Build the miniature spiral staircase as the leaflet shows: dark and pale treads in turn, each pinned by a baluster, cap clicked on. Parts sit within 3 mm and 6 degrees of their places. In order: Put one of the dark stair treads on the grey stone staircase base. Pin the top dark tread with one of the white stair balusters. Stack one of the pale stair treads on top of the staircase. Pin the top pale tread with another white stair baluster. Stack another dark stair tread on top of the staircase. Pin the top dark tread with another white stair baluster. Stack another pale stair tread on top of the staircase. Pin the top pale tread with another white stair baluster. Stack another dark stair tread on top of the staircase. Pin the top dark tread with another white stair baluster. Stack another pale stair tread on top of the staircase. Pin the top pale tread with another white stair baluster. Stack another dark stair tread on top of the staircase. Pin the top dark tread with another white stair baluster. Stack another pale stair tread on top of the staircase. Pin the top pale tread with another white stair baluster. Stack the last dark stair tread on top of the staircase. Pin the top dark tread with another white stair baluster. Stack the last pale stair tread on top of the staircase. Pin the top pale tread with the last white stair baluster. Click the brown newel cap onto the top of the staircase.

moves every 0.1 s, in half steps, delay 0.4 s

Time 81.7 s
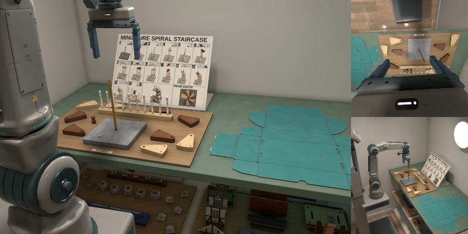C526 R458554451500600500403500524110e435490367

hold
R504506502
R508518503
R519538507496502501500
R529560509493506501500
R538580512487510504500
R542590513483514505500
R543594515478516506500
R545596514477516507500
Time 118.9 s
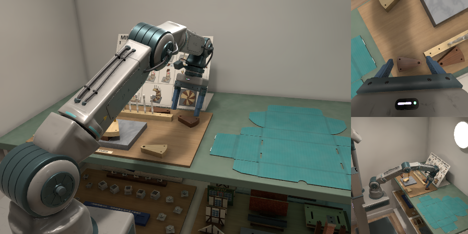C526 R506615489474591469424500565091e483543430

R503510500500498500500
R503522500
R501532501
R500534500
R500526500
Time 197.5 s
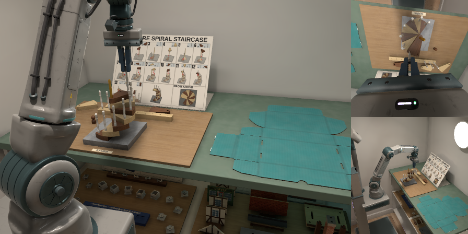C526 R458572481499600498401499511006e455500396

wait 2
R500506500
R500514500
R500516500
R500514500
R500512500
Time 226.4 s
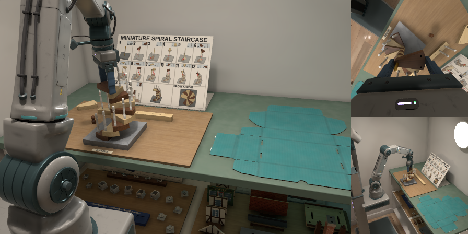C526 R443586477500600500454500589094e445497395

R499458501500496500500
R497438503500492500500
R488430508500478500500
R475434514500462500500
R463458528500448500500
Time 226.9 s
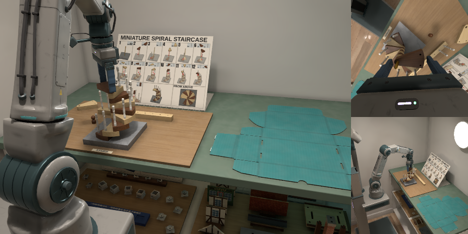C526 R443583477500600500454500589093e445497395

R454490542500438500500
R456518550500432500496
R462534553500432500500
R472544552500432500480
R478550553500432500500
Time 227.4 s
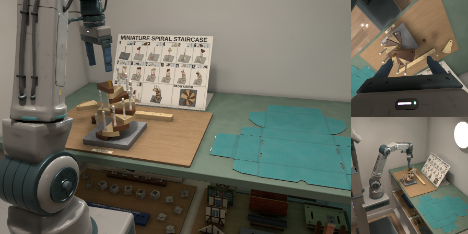C526 R437569482500600500429500570093e444497394

R486552553501432501478e522542561
R493554552501432501500
R502554552501432501479
R504556553500432500500
R510558553500438500496
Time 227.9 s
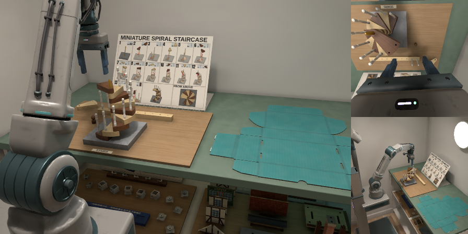C526 R429579495500600499401500516055e446505410

R519560553501450499500
R518558543503468500500
R510552523501484501500
R504542507
R501534501
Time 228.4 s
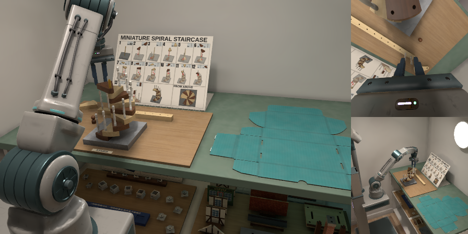C526 R430591508500600499407500463023e451518425

R500524500
hold
hold
hold
hold
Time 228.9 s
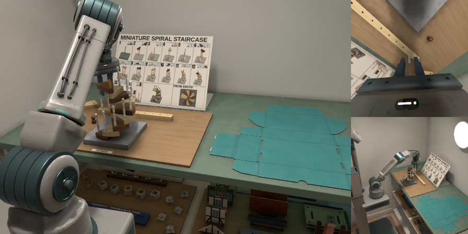C526 R433604514500600500414499449023e454525432

hold
R501500501
hold
R501500501
hold
R500500500500500500483
R500500500
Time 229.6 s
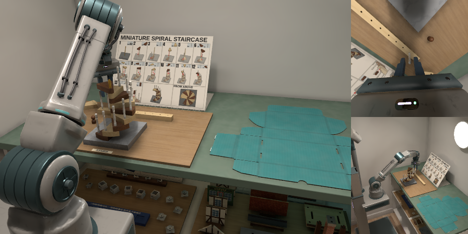C526 R433605514500600500414500450023e454526432

hold
hold
R500494500
R500484500
R500474500
R501466499
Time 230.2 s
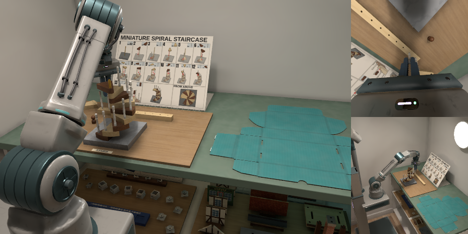C526 R433605514500600500414500449006e454526432

R503452492500498500500
R505432482500492500500
R510412469500486500500e509464462
R512404460500480500500e512458454
R517402453500474500500e511454447
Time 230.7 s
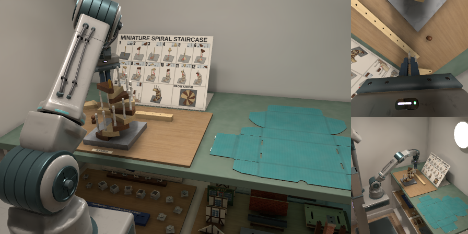C526 R433599514500600500414500449006e453524431

R517402447500472500500e507454442
R519404440500474500500
R522410435500474500500
R522420429497474500500
R522436426497478500500
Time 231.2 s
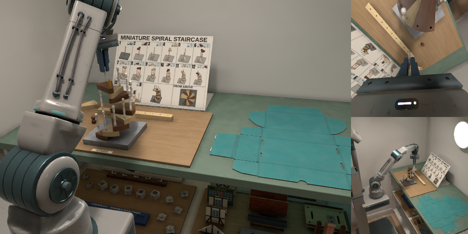C526 R436577504500600501423500436006e455515421

R520464436500486500500
R515496451500492500500
R510520472
R505530490
R500524497
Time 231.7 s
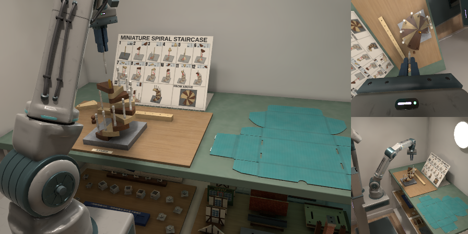C526 R441557487500600500439500421006e455503403

hold
R499504501
hold
hold
R502500509
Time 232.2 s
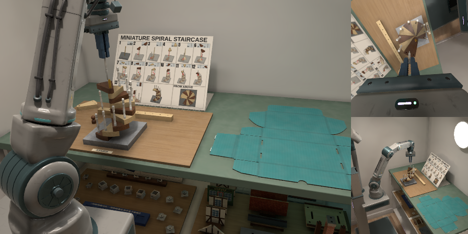C526 R442561482500600500441500419006e454499395

R502502517497500500500
R502506523
R502508520
R502508511
R501510504
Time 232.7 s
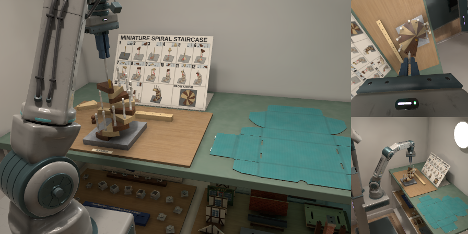C526 R442561483500600500441500419006e455499396

R500510500
R499508499
R500506500
R500504500
R500504500
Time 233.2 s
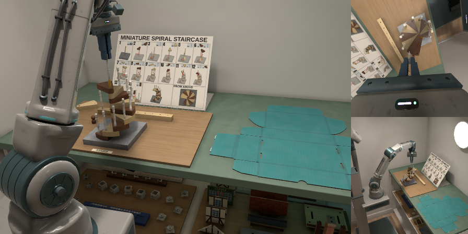C526 R443563486500600499441499420006e456502401

hold
hold
hold
R500506500
R503512500
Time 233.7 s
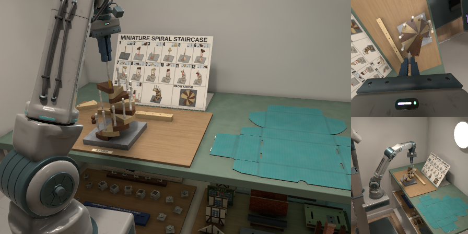C526 R443565486500600499441499419006e456502401

R503514500
R500514500
R500512500
R500510500
R501508499
R503506497503500500500
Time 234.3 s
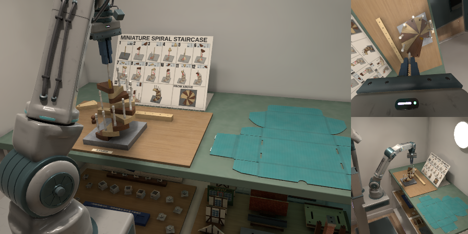C526 R443567486500600499441499419006e456502401

hold
hold
hold
R497500500
R496500498
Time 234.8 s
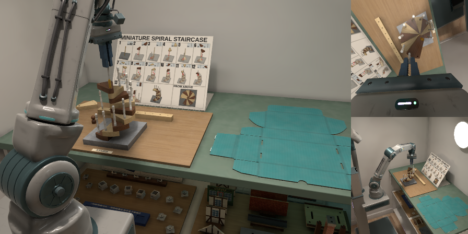C526 R443569486500600500441500419006e457502400

hold
R499500499500500500517
hold
hold
hold
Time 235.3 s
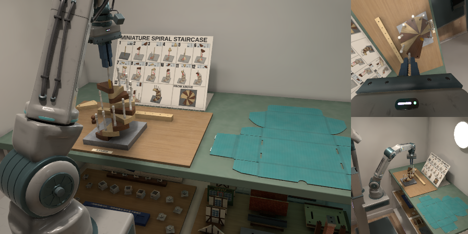C526 R443569486500600500441500419006e456502400

R500498500
R500486500
R499474501
R494468505
R488472514
R473492535500504500500
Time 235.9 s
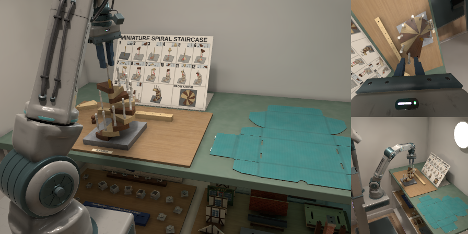C526 R443569485500600500441500419023e456502400

R456516553500508500500e500532562
R444540567500512500500
R443556571500516500500
R441568569500518500500
R441574566500518500523
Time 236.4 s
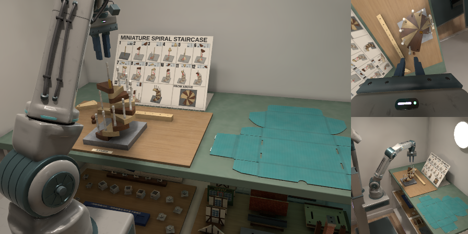C526 R439564490500600500439500421023e455503403

R446576562501518499500
R450580561501520499540
R452584557503520500528
R453586556501520501529
R456588553500518500500
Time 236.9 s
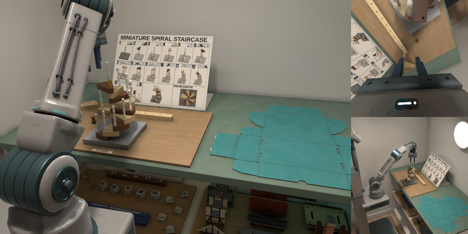C526 R426577506500600499430499429032e451516423

R456590553501518499503
R459586548501514499500
R465576539503510500500
R477558529
R486536518501502501500
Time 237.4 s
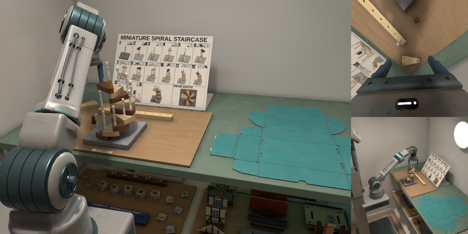C526 R412601523500600499417499444104e441533440

R494516508
hold
hold
hold
hold
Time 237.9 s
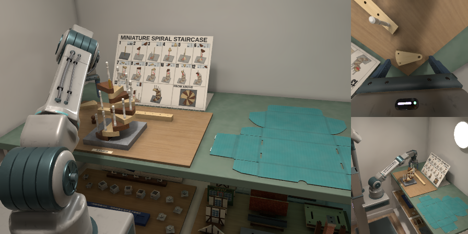C526 R406617531500600500414500449104e432548448

R501510501
R503522500
R503532500
R503532500
R500526500
R500516500
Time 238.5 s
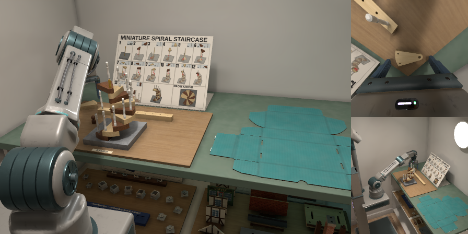C526 R406618531500600500414500449104e432549449

hold
R500500500500500500460
R500500500500500500460
R500500500500500500460
hold
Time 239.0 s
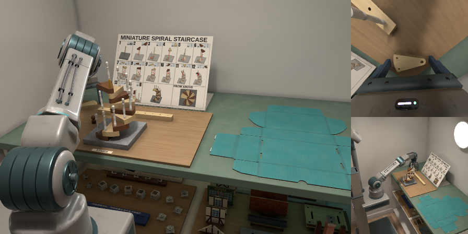C526 R406625532500600500414500449104e433551449

hold
R499500499500500500460
R500500500500500500490e504504502
R500498500500500500490e504504502
R503498500500500500490e504502502
R499486499
R502470496
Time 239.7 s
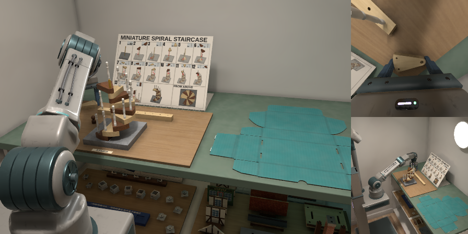C526 R406625532500600500414500449080e433552449

R508446485500492500500
R516426472500480500500
R520418463500462500500
R523420457500448500500
R525428456499440499500
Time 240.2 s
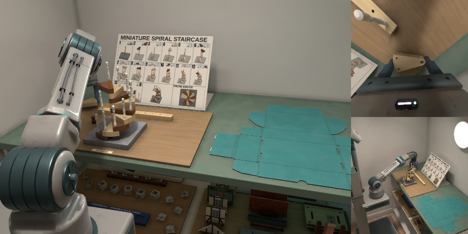C526 R406622531500600500414500449080e434551449

R525432456497438500500
R524438454499436501500
R524438454499436501500e545456460
R525440450500436500500
R528442450500436500500
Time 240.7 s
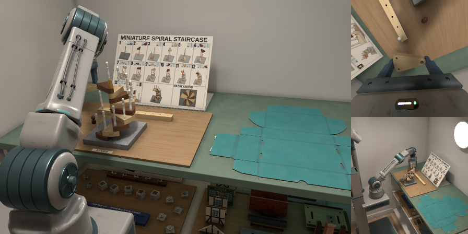C526 R412601521500600500442501419080e441534440

R530446446500434500500
R530448443499436501500
R531452442499436501500
R531456442499436501500
R533460438500436500500
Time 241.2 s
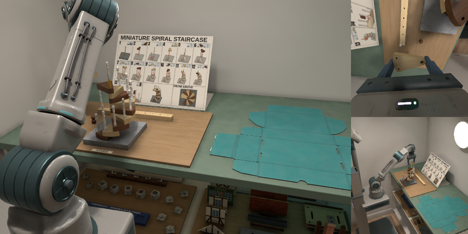C526 R418586508500600501496501400080e452522429

R535464434500436500500e539470438
R536470430500436500500e540474434
R539476427499438501500e539474430
R542486424499450501500e534472424
R541496426500462500500e527472422
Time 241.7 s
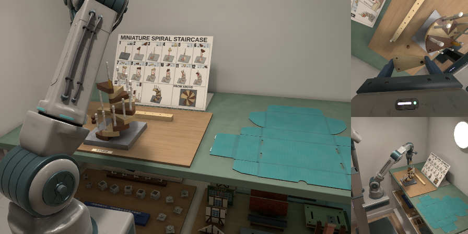C526 R426574493500600501551501414080e461512415

R531504439500478500500e517480439
R519506461
R509506483
hold
hold
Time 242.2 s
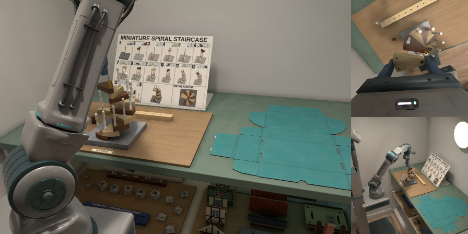C526 R435571474500600501584500445080e470504395

hold
R507500510
R512504519500498500500
R514510522
R510514518
R507514510
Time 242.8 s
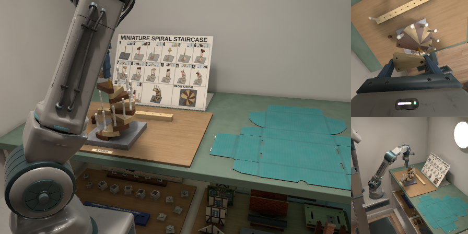C526 R437572470500600500584500446080e471503390

R503516503
R500516500
R500518500
R500524500
R501530501
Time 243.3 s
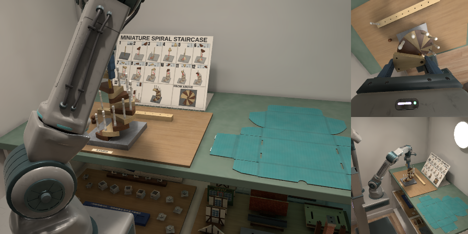C526 R440574474500600500585500447080e473505394

R501524501
R501514501
R501506501
hold
hold
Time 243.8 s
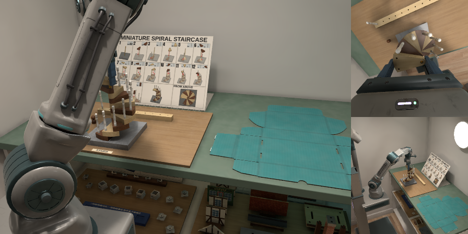C526 R440580474500600500585500447080e474506395

hold
R501500501500500500513
hold
hold
hold
R499492499
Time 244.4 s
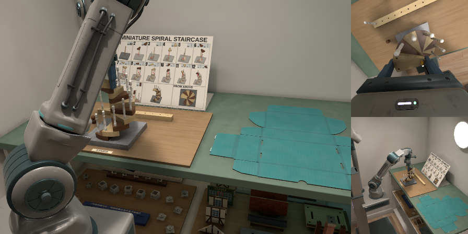C526 R440582474500600500585500447080e474507396

R500482500
R496468501
R491458505
R475458517500506500500
R456466537500514500500
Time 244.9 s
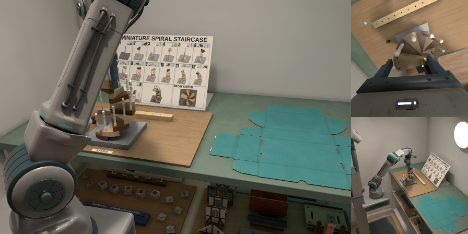C526 R440582474500600500585500447093e474507396

R440480559499524499500
R438496575499532499500
R449512584500538500486
R464528589500540500500
R478544590501542499460
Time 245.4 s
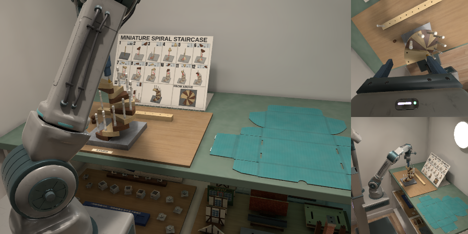C526 R433572480500600500581500441093e470506398

R490558587501542499460
R500568578501540499460
R511576569500538500460e489560559
R513580553500532500470e498554545
R514578536503522500500e504542531
